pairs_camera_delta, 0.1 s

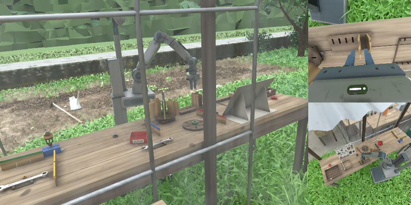R 339 -127 1946, 8 95 29, 87 -21 44, 28. Base. Camera 1464, -9 -95 -29

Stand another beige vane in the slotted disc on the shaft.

position x=+2 y=+27 z=+8 rotation rx=+0.5 ry=+0.1 rz=-0.4 | base forward=+0 left=+0 turn_left=+0.0
